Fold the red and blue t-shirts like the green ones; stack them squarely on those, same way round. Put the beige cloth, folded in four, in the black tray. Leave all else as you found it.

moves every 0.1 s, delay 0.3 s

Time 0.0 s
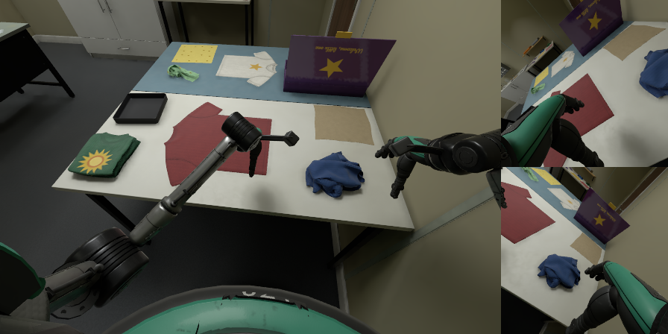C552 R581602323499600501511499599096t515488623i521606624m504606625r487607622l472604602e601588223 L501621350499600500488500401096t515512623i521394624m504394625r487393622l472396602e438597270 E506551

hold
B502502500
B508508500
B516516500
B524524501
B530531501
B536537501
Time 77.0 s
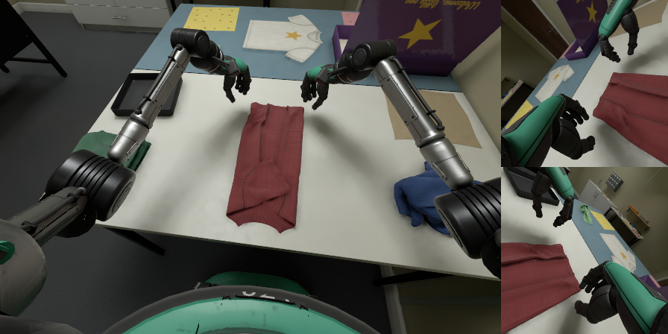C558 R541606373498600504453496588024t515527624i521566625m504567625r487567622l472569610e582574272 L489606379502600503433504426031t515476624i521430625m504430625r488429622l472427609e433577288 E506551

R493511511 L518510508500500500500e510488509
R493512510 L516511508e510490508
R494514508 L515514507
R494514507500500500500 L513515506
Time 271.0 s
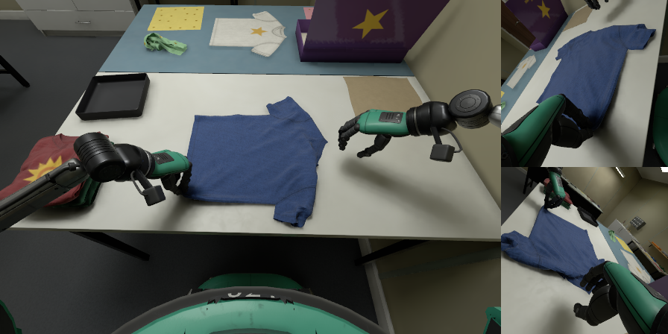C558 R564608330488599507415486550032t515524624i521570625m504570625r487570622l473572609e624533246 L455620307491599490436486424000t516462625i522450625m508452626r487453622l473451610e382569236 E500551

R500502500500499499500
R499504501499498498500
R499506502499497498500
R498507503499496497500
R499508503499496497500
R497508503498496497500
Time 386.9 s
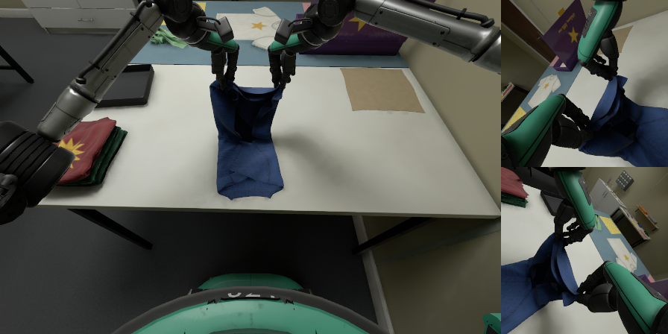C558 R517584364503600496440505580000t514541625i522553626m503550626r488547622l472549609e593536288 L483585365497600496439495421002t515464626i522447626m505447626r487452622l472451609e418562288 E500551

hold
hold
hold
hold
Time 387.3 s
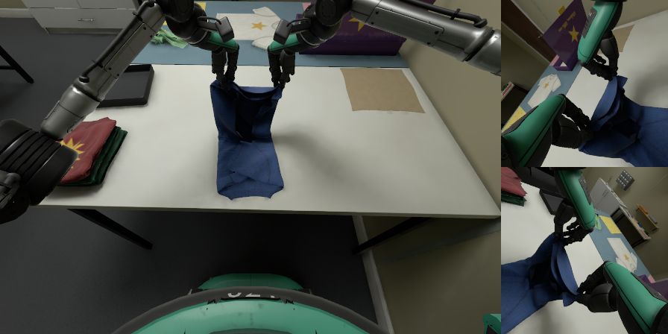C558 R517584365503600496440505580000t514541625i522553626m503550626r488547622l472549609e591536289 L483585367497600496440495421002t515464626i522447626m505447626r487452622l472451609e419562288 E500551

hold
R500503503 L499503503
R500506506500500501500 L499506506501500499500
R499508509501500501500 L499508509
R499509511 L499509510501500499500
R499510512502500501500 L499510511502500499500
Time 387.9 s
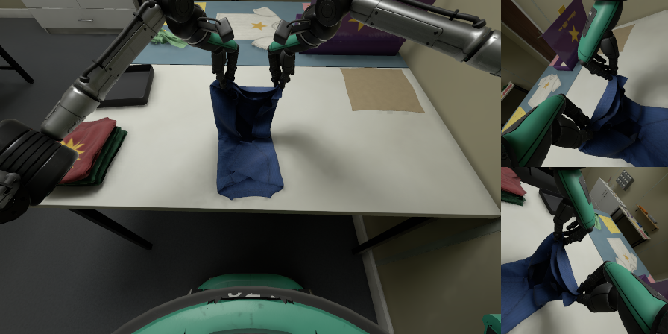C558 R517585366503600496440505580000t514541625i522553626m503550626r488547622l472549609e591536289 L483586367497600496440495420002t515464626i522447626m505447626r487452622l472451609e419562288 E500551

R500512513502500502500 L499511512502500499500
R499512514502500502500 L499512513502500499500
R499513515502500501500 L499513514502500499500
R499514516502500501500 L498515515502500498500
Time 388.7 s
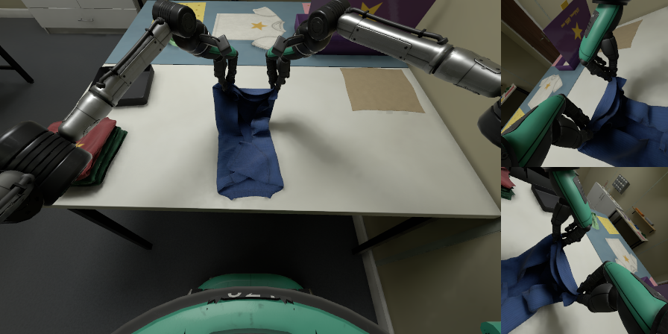C558 R516595378499600501440499580000t514541625i522553626m503550626r488547622l472549609e584543292 L482597378501600501439501421002t515464626i522447626m505447626r487452622l472451609e424564289 E500551

R500516516504500502500e489506503 L498515514504500498500
R499515515504500503500 L498515514504500497500
R499515514504500503500 L498515513504499497500
R499513514504500503500 L499513513504499497500
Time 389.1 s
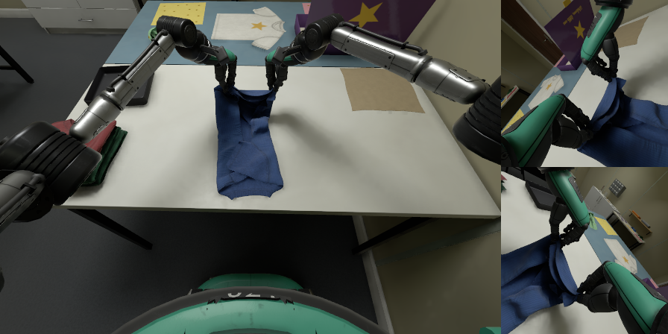C558 R516602385496600505440494580000t514541625i522553626m503550626r488547622l472549609e579546293 L482603385504600505439506421002t515464626i522447626m505447626r487452622l472451609e427564289 E500551

R500514512504500502500 L499513511504500498500
R500512511503500502500 L499512510503500498500
R500511510503500502500 L499510509503500498500
R499509509503500502500 L499509508503500498500
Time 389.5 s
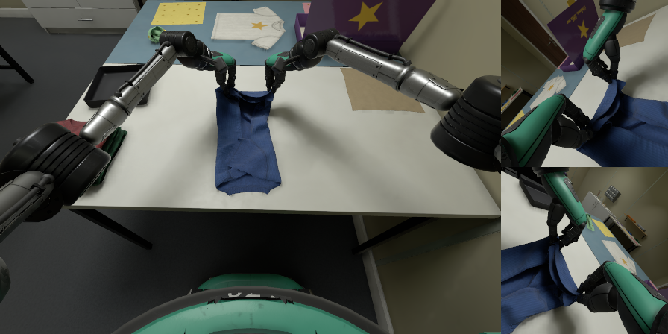C558 R515608391492599510441487579000t514541625i522553626m503550626r488547622l472549609e574550294 L481609390508599510440513421002t515464626i522447626m505447626r487452622l472451609e430565290 E500551

R499508507 L499508507
R500505504 L500505504
L500501502501500500500
hold
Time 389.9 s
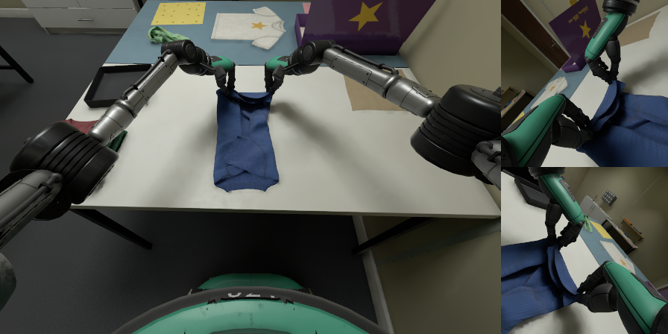C558 R515612394490599513441483579000t514541625i522553626m503550626r488547622l472549609e569553294 L481613393510599513440516422002t515464626i522447626m505447626r487452622l472451609e433565290 E500551

hold
R500499500
hold
hold
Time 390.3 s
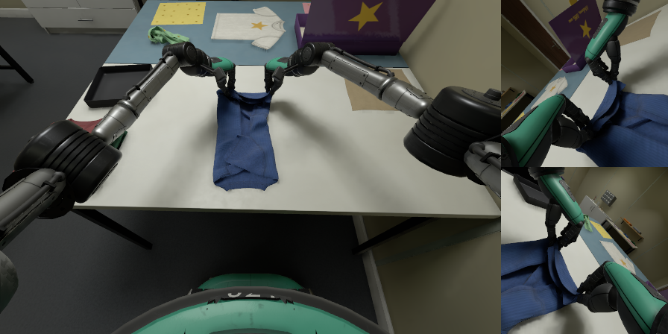C558 R515612395490599514441483579000t514541625i522553626m503550626r488547622l472549609e568553295 L481613394510599514440517422002t515464626i522447626m505447627r487452622l472451609e434565291 E500551

R500496497 L500496496
R500492494 L500492493
R500490492 L500490492499500500500
R499490490499500500500 L500489492
R500490489 L500489491499500501500
R501489489499500499500 L500489489499500501500
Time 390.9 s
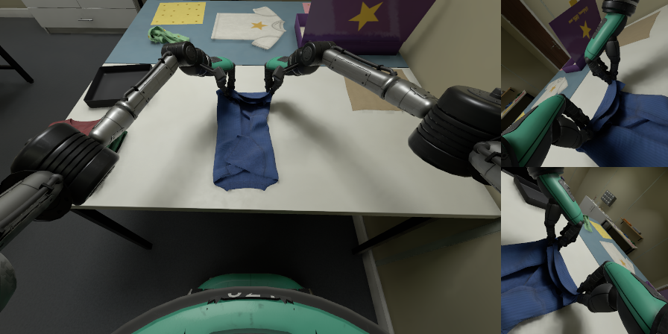C558 R515611394490599514441483579000t514541625i522553626m503550626r488547622l472549609e570552294 L481612393510599514440517422002t515464626i522447626m505447627r487452622l472451609e432566290 E500551

R500488488499500499500 L500488488
R500487487499500499500 L500488488499500501500e487499496
R500486486498500499500 L500487487
R499486486 L500486486498500501500
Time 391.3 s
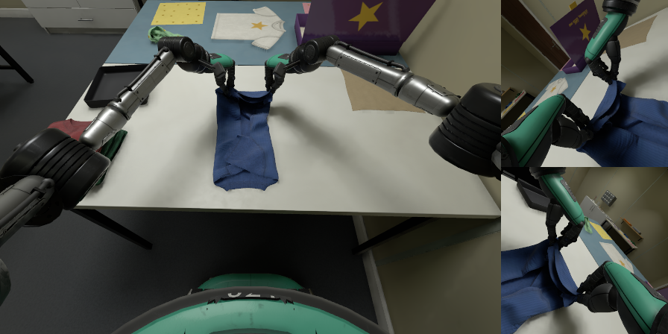C558 R515607390491599513441484579000t514541625i522553626m503550626r488547622l472549609e576550293 L481608389509599512440516422002t515464626i522447626m505447627r487452622l472451609e428567288 E500551

R499487485498500499500e513489497 L500487485
R500486484 L500486485498500501500
R500484483499500499500 L500486484
R500484481498500499500 L501484483498500501500
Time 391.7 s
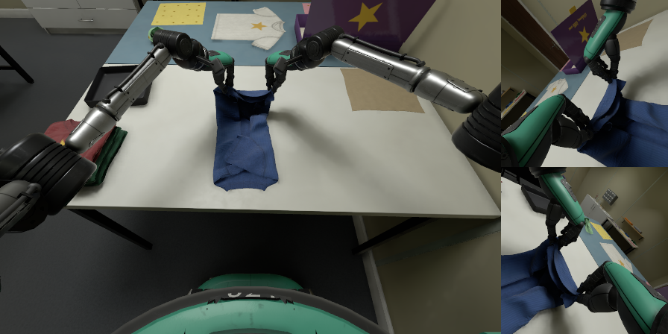C558 R515602385492599511441486579000t514541625i522553626m503550626r488547622l472549609e582548292 L481603384508599511440514421002t515464626i522447626m505447627r487452622l472451609e423567287 E500551

R500483481498500499500 L500483482
R500483480498500499500 L500482481498500501500
R500483480 L500483480
R500484479498500499500 L502485480498501501500
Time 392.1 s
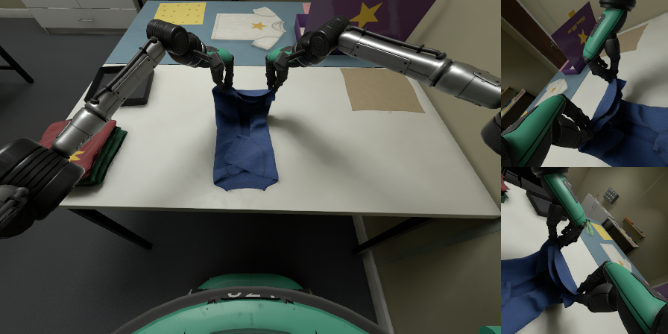C558 R515596378493599509441488580000t514541625i522553626m503550626r488547622l472549609e588544290 L481598378507599509440511421002t515464626i522447626m505447626r487452622l472451609e418567285 E500551

R501488478 L501488480
R500491478498499499500 L501491479498500501500
R501497478 L500497479
R500501477499500499500 L501501479499500501500
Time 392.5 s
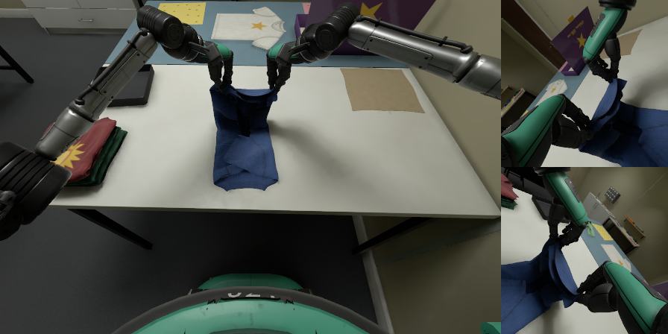C558 R515589368495600507441491580000t514541625i522553626m503550626r488547622l472549609e594540287 L481590369505600507439509421002t515464626i522447626m505447626r487452622l472451609e413567283 E500551

R501506476499500499500e511498492 L501506478499500501500
R501509477498500499500 L502509477498500501500
R501512477 L502513477
R501514477499500499500 L501514478499501501500
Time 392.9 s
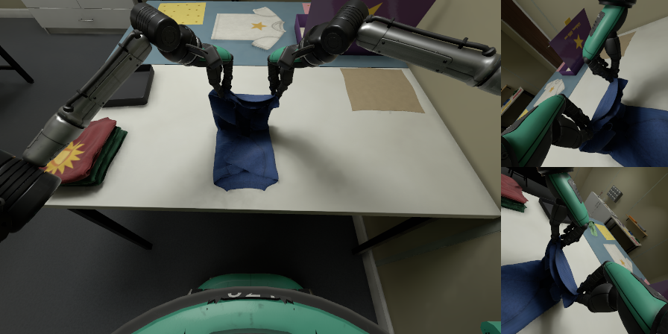C558 R515588360496600506440493580000t514541625i522553626m503550626r488547622l472549609e598540284 L481589361504600506440507421002t515464626i522447626m505447626r487452622l472451609e410568280 E500551

R501515477499500499500 L501515478499500501500
R500515477 L501515479499500501500
R500515478499500499500 L501515480
R501515479 L501515481499500501500
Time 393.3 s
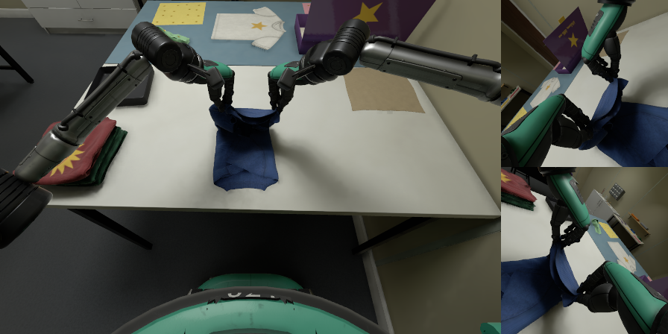C558 R516593350497600504441495580000t514541625i522553626m503550626r488547622l472549609e603541280 L482594351503600504439505421002t515464626i522447626m505447626r487452622l472451609e406572274 E500551

R501514481499500499500 L501514482
R501513482 L501514483499500500500
R500513483499500500500 L501513484499500500500
R500514484499500500500 L501513484
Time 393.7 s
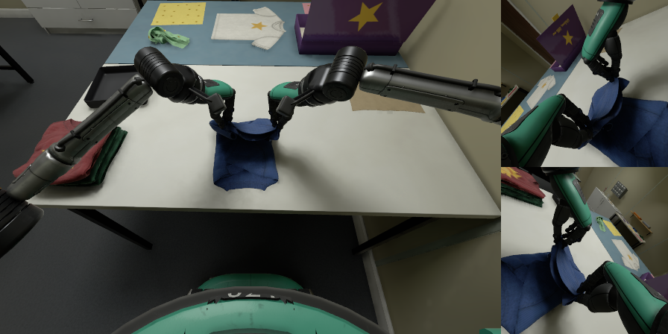C558 R516599342498600503440496580000t514541625i522553626m503550626r488547622l472549609e605543277 L482600344502600503440504420002t515464626i522447626m505447626r487452622l472451609e404574270 E500551

R500514484 L500513485499500501500
R501513485499499499500e503502496 L500514486
R500513486e502501497 L501513487499500501500
R500512488499500499500 L501513488
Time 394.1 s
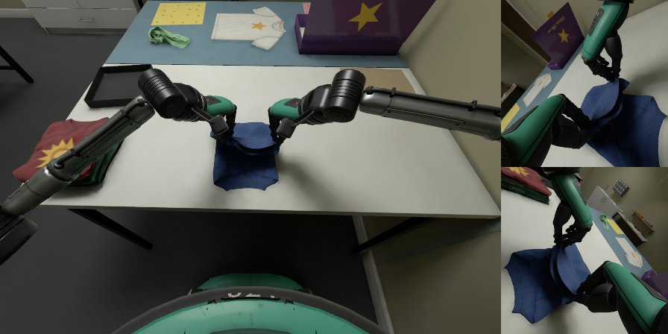C558 R516605334499600502441497580000t514541625i522553626m503550626r488547622l472549609e607546274 L483606336502600502440503420002t515464626i522447626m505447626r487452622l472451609e401577265 E500551

R500512488 L500512489
R501512489 L500512490499500500500
R501511490 L500511491
R500511490 L501510491
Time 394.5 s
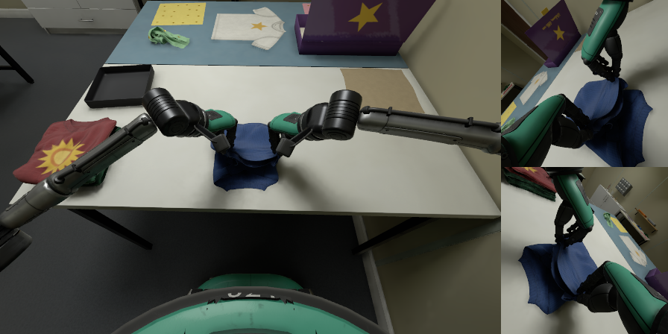C558 R516611329500600501440499580000t514541625i522553626m503550626r488547622l472549609e608547273 L483612331501600501440501420002t515464626i522447626m505447626r487452622l472451609e400578261 E500551

R500510491 L500509492
R500509492499500500500 L500509493499500501500
L500506496
hold
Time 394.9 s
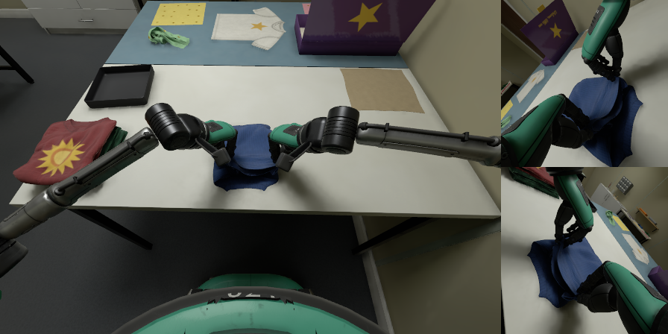C558 R517615325500600501440499580000t514541625i522553626m503550626r488547622l472549609e608549271 L483616328501600501440501420002t515464626i522447626m505447626r487452622l472451609e399579259 E500551

R500500500
hold
hold
hold
R500501498 L500500499
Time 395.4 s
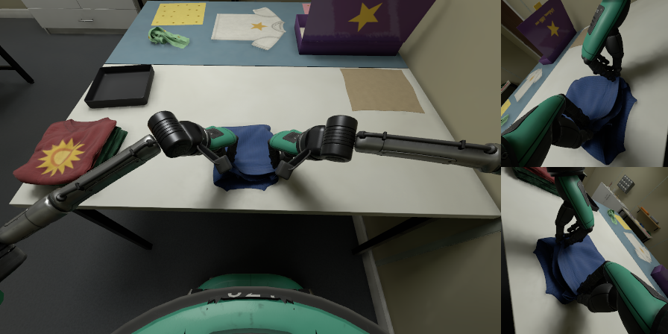C558 R517617323500600500440500580000t514541625i522553626m503550626r488547622l472549609e608550271 L483618326500600500440500420002t515464626i522447626m505447626r487452622l472451609e399580258 E500551

R500502497 L500501498
R500503495 L500503497
R500504495 L500504497
R500504494 L500504497
R499504495 L500503497
R499503495 L500503498
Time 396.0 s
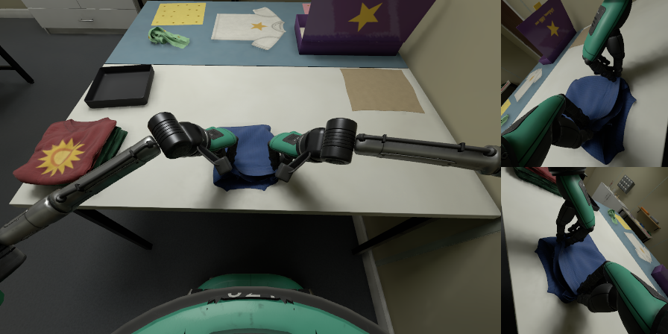C558 R517618322500600500440500580000t514541625i522553626m503550626r488547622l472549609e609550270 L483619326500600500440500420002t515464626i522447626m505447626r487452622l472451609e399580258 E500551

R500503496 L500502498
R500502497
hold
L500500500
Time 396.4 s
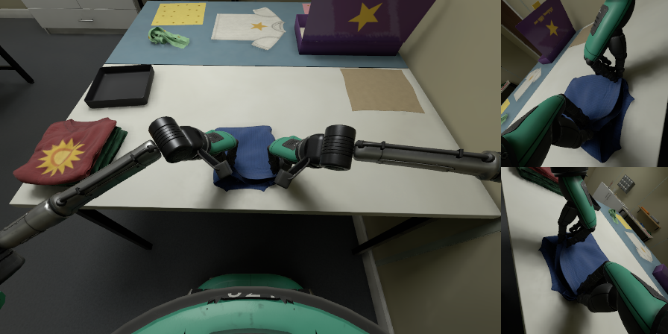C558 R516620320500600500440500580000t514541625i522553626m503550626r488547622l472549609e609551270 L483620325500600500440500420002t515464626i522447626m505447626r487452622l472451609e399580257 E500551

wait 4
Rt504531485i497480492m501493496r499501500l500501500 Lt504465484i497519492m500510495r500499500l500499500
Rt503515493i499494497m501503498r499510501l497509501 Lt502482492i498506497m499499497r500492501l498490501
Rt501490499i499512500m501513500r499520501l498519501 Lt501505498i499488500m499487500r500482501l499479501
Rt501479500i500521499m500523500r500522500l500525500 Lt501518499i500480499m500483499r499476501l500475500
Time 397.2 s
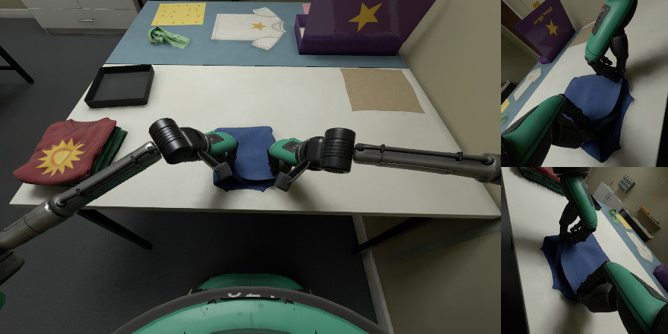C558 R516620319500600500440500580000t514541625i522553626m503550626r488547622l472549609e609552269 L483621324500600500440500420002t515464626i522447626m505447626r487452622l472451609e399580257 E500551

Rt501474500i498520499m500521500r501520500l502518499 Lt501521500i500480498m500485499r501484500
Rt500482500i499514499m500513500r501511499l501508499 Lm500488499r501492499l502490499
Rt500494500m500504500l501505499 Lt500505500i500495500m500494500r501495499
Ri500501500
